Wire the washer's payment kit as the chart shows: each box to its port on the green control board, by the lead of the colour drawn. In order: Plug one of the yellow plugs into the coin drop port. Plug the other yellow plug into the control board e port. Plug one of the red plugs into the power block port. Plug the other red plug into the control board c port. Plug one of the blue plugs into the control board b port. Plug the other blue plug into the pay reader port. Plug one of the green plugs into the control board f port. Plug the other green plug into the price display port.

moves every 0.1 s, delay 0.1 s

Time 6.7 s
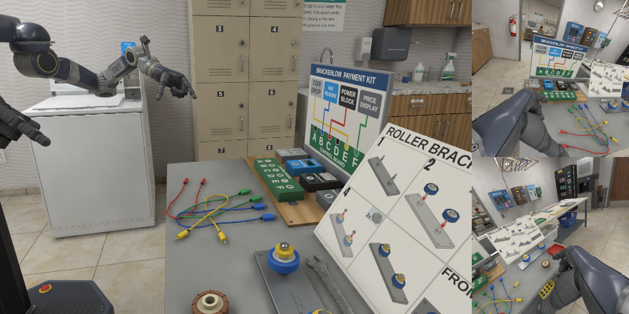C520 R421530366562566542558498418072t515488623i515606624m506544574r490540566l479539560e308539350 L456538504518565426403499476072t515512623i515394624m506456575r490460566l479461560e368538583

B529535436
B526531442
B523527450
B518522459
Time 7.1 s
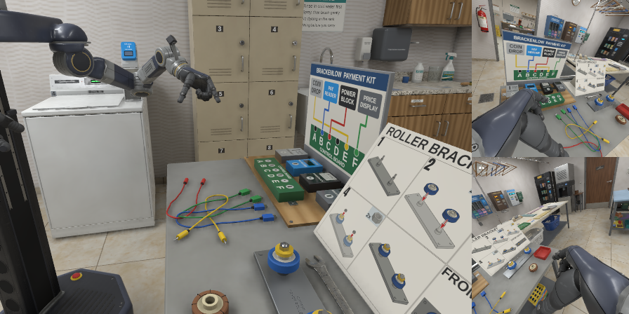C520 R413530362569566529540498409072t515488623i515606624m506544574r490540566l479539560e299539368 L475538490503565424400499496072t515512623i515394624m506456575r490460566l479461560e404538585

B513517470
B509511480
B504505491
hold
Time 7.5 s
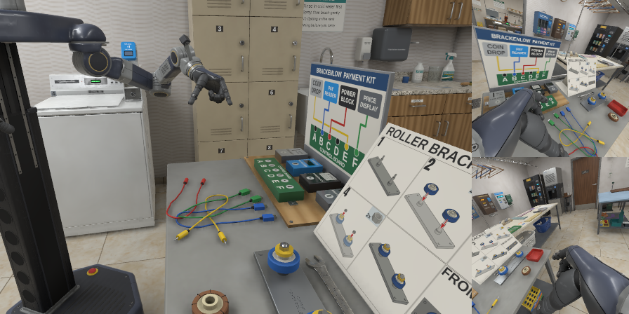C520 R409530360572566522531498405072t515488623i515606624m506544574r490540566l479539560e296539378 L483538482495565424400499506072t515512623i515394624m506456575r490460566l479461560e422538584

hold
hold
hold
hold
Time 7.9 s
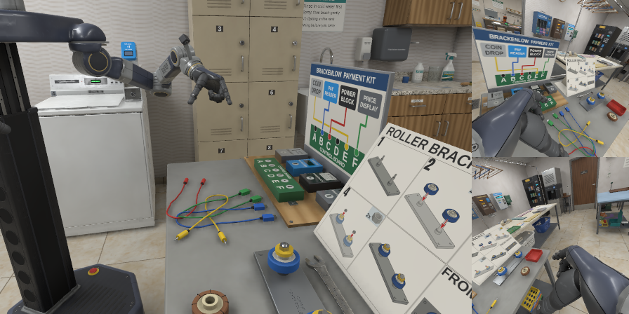C520 R408530360572566522531498405072t515488623i515606624m506544574r490540566l479539560e296539378 L482538481495565425400499506072t515512623i515394624m506456575r490460566l479461560e422538584

R504502504499499503500t500506502i500494502e505499494 L499500505501501500500
R508506507498497506500t500512501i500489501e515499488 L497500511501503500500
R515511511496496510500t500511501i500488501e524495481 L496502519502505500500
R522516516494494514500t500511500i500489500 L496504525504506499500
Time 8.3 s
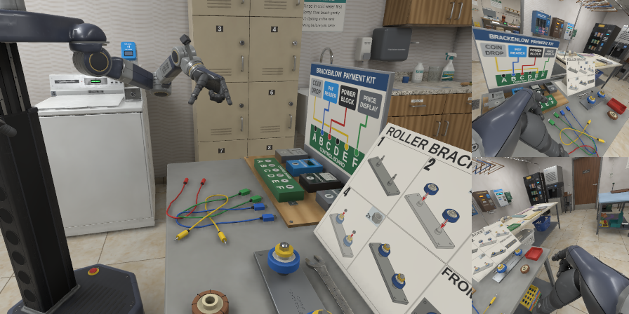C520 R410531361569569523533498406063t515494625i515599626m506544574r490540566l479539560e299538376 L482538483494566425400499508072t515512623i515394624m506456575r490460566l479461560e421538585

R530521522492492518500t500510500i500488500 L495504532505508499500
R535525525490491521500t500511500i500488500 L494505537505510499500
R536526526488490521500t500511500i500489500 L494505539506510499500
R536526527488490521500t500510500i500488500e569465481 L493505539506510499500e483498511
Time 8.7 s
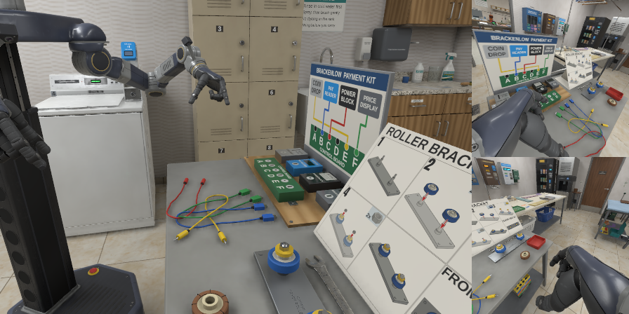C520 R422541369545587521544498410041t515508625i515583626m506544574r490540566l479539560e317528363 L480541497486571431402500519072t515512623i515394624m506456575r490460566l479461560e414539590

R536526527487491520500t500510500i500488500e575468490 L493505539506510498500
R536526527486491520500t500509500i500495500e578475500 L493505539506510498500
R536527528486490519500t500509500i500494500e578480510 L493505538505511498500
R536528528485490519500t500502499i500494499 L493506538505511498500
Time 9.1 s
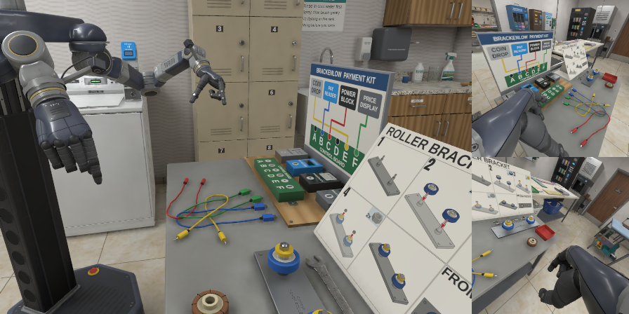C520 R437554380513599507557498418022t515520625i516570626m506544574r490540566l479539560e349515357 L478543514479577440406500533072t515512623i515394624m506456575r490460566l479461560e406539594

R535528528484490518500t501511497i502483496m500500498r500501498l500500498 L493506538506510498500
R535528529484490518500t500502500i500498500m500500501r500501500l501500500 L493505538506510497500
R535530529483491517500t500510498i500493498m500500499r500500499l500500499e566500545 L492505538505510497500e492495504
R534530529483491516500t499498501i498508502m500500501r500500501l500500501e560504551 L492505538505510497500e493493504
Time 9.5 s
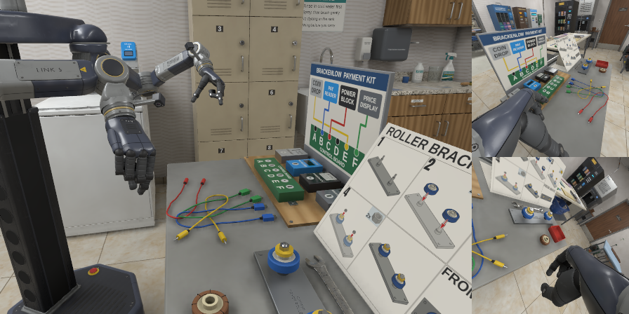C520 R453566391484598484569499428007t516529623i517559624m506544573r490541565l479539559e381511368 L476546531473583450412500548072t515512623i515394624m506456575r490460566l479461560e402539596

R532530527483491515500i499506501e551510555 L493505535505510497500e496494503
R527532524483492513500e542516556 L493505530505509497500e498495503
R521532519485493511500e531519552 L494503523504506498500
R515531513487495510500e522521548 L496501516502504499500
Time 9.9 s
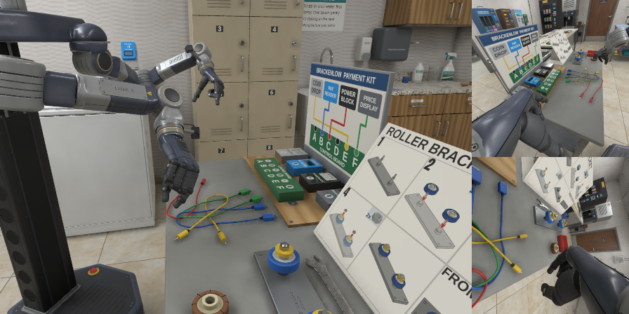C520 R467579401466584458578500437012t515528624i515566625m506544574r490541566l478539560e404515391 L473549547471587460420500560072t515512623i515394624m506456575r490460566l479461560e399537598

R507528506490497507500 L497500508501503499500
R502524502492499505500
R499518501495500503500
R499511500497499501500
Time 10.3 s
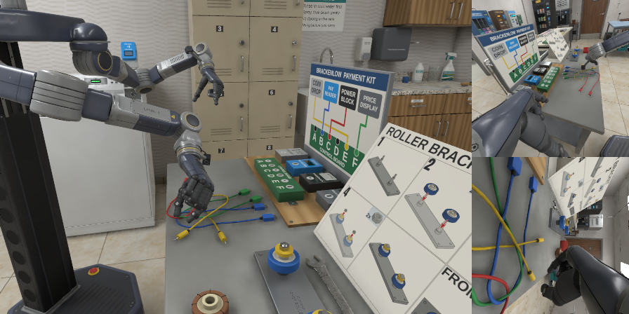C520 R471591404457570443580500440013t515527624i515566625m506544574r490541566l478539560e411523408 L472550552470588463423500563072t515512623i515394624m506456575r490460566l479461560e398536598

hold
R498501500500500500500
R498500500
hold
